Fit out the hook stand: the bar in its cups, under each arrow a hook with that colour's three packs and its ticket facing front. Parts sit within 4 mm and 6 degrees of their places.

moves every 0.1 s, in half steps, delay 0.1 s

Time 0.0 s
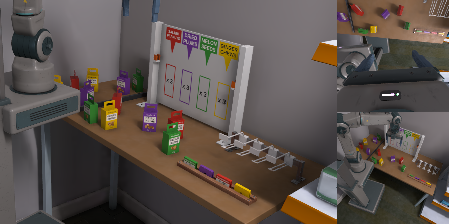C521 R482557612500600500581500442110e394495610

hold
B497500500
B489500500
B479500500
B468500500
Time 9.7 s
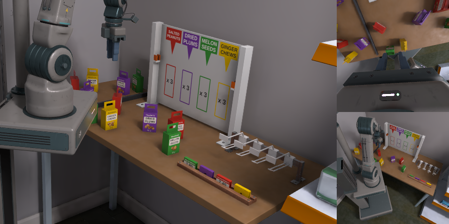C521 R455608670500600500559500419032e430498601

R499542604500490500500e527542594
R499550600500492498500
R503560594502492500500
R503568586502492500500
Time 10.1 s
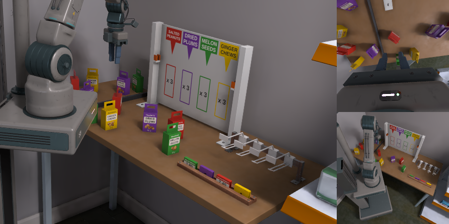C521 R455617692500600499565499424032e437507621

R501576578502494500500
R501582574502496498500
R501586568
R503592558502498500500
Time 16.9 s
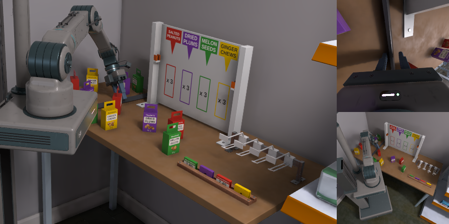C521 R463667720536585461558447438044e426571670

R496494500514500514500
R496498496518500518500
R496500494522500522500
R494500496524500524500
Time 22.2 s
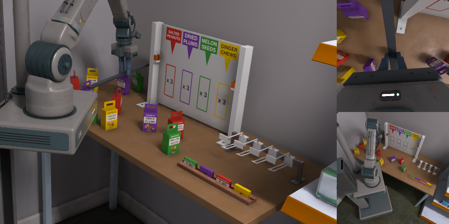C521 R467633709509600502586493449022e444523640

R533476452500466488500
R533476452500466488500
R531476452500464490500
R531476452500466490500
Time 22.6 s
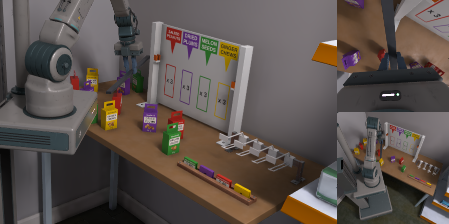C521 R474628698518598507596484477022e445514629

R533476454500466488500
R531476454500466488500
R531476454500466488500
R533476454500466488500
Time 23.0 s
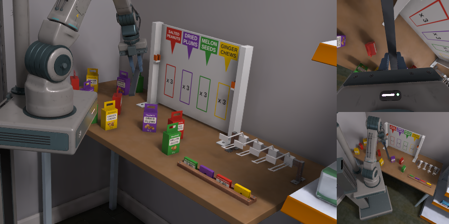C521 R481624689523597511597477499022e445509621

R533476454500466488500
R531476454500466488500
R529474454500464488500
R531474454500464488500
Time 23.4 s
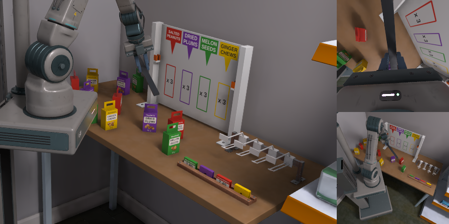C521 R488618678529594519590467528022e444503608

R531476454500466490500
R531476454502466490500
R531476454502466488500
R531476454500466488500
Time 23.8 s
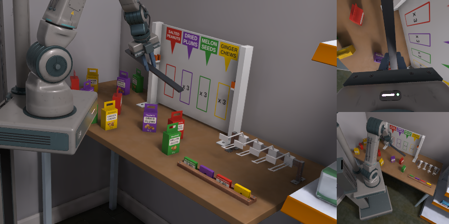C521 R494614669530592527579461547022e444500600

R531474456500466488500
R531476456500466488500
R528478460502470488500
R520484470500478492500
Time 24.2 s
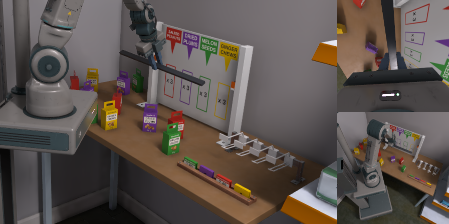C521 R501609659530589534561455565022e444498589

R514488480500486494500
R506494490500492498500
hold
R500498500
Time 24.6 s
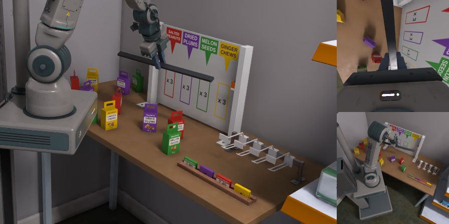C521 R503607656529588537553453571022e444498582

hold
hold
R504500506504500498500
R512504520512500494500
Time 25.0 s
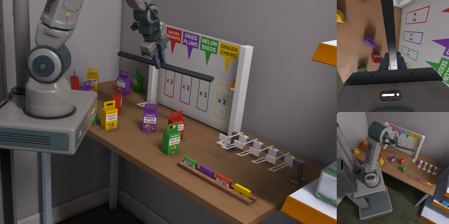C521 R503607656529588538553452570022e444498582

R522508534520502492500
R529508546528504490500
R531506548532504488500
R527506542530504488500
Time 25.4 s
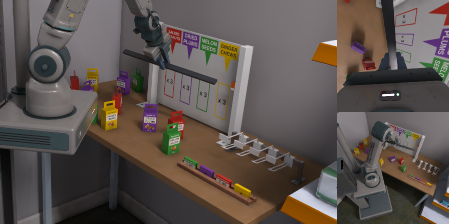C521 R508608664535579551550439561022e449500584

R520504532522504490500
R510500518512502494500
R502498506506502496500
R500498500
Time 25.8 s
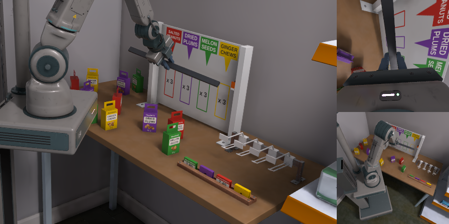C521 R512609670541569560547428550022e454502589

R500498500500500500500
hold
hold
R500500500502500498500
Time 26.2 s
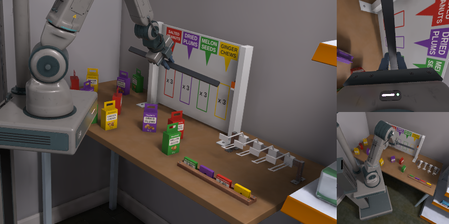C521 R512609670541569560547428550022e454502589

R504502504504500496500
R508502510506502494500
R514502516510504490500
R518504520514506486500
